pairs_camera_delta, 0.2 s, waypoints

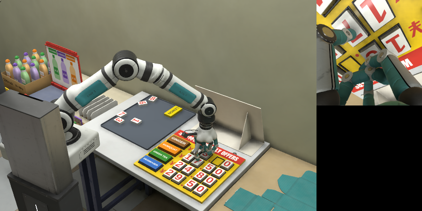R 215 224 1798, 1 87 50, 67 -37 64, 47, tips 0 -49 146, -14 4 117, 16 17 144, -15 17 144, 20 7 91. Base. Camera 1173, -4 -85 -52

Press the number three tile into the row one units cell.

position x=-5 y=+2 z=-1 rotation rx=-0.6 ry=-0.6 rz=+1.0 grip=+12 thumb thumb_x=+0 thumb_y=+0 thumb_z=+0 index index_x=-3 index_y=+2 index_z=-4 middle middle_x=-4 middle_y=+12 middle_z=+5 ring ring_x=-1 ring_y=+12 ring_z=+6 little little_x=+0 little_y=-1 little_z=+2 | base forward=+0 left=+0 turn_left=+0.0
